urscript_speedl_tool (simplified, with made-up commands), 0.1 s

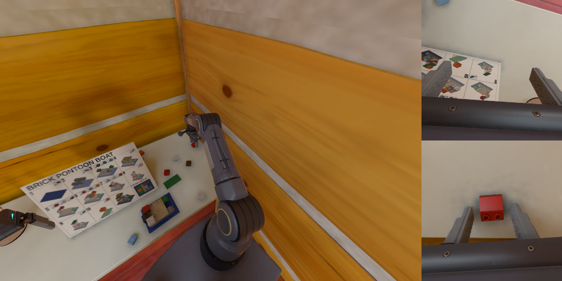R -119 761 677, 0 100 0, -63 0 77, 51. L -537 493 61, 0 100 0, -74 0 -68, 110. Base. Camera 1525, 0 73 68, 100 0 0

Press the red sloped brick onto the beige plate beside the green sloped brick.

right: speedl(in_tool([0.005, 0.000, 0.007, 0.00, 0.00, 0.00]), a=5)
right: rq_move(136)
left: speedl(in_tool([0.000, 0.000, 0.000, 0.00, 0.00, 0.00]), a=5)
left: rq_move(0)
set_base([0.000, 0.000, 0.00])
